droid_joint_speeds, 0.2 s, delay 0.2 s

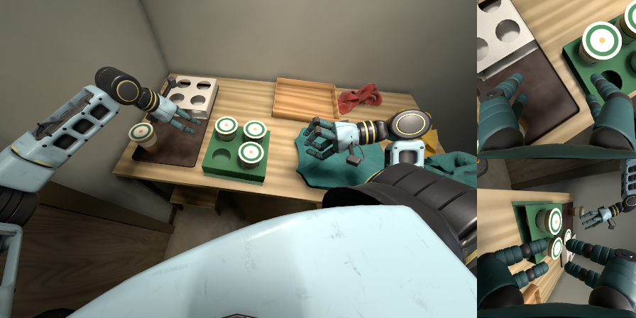R joints -31 19 54 134 104 -98 -56, 300 -302 1000, 44 76 -48, 29 39 88, 22, tips 19 -19 109, 19 19 109, -19 19 109, -19 -19 109. L joints 72 28 -72 88 77 -68 83, 560 8 968, 23 -44 -86, -89 -47 0, 98, tips 19 58 131, 19 -57 131, -19 -57 131, -19 57 131. Torso joints 705. Base. Camera 114 -25 1388, 46 -18 -87, -37 -93 0

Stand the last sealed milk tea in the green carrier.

[0.00, 0.00, 0.00, 0.00, 0.00, 0.00, 0.00, 0.80, 0.000, 0.000, 0.000, 0.000, 0.000, 0.000, 0.000, 0.000, 0.000, 0.000, 0.000, 0.000, 0.09, 0.13, 0.04, -0.42, 0.11, -0.34, -0.53, 0.12, 0.000, 0.000, 0.000, 0.000, 0.000, 0.000, 0.000, 0.000, 0.000, 0.000, 0.000, 0.000, 0.000, 0.000, 0.000, 0.00]
